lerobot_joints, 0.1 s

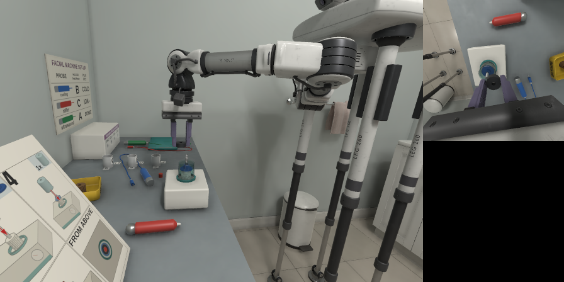R joints -63 103 90 99 77 87 -131, 743 107 194, 0 0 -100, 100 7 0, 30. Torso joints 663. Base. Camera 791 715 367, -22 -94 -26, -98 21 5
{"j1.pos": -62.6, "j2.pos": 103.1, "j3.pos": 90.4, "j4.pos": 99.5, "j5.pos": 77.0, "j6.pos": 87.2, "j7.pos": -130.7, "grip.pos": 27, "t1.pos": 663.4, "forward.pos": 0.0, "left.pos": 0.0, "turn_left.pos": 0.0}

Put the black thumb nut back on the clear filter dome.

{"j1.pos": -64.1, "j2.pos": 103.4, "j3.pos": 91.6, "j4.pos": 103.4, "j5.pos": 76.8, "j6.pos": 85.6, "j7.pos": -142.3, "grip.pos": 0, "t1.pos": 663.3, "forward.pos": 0.0, "left.pos": 0.1, "turn_left.pos": 0.0}
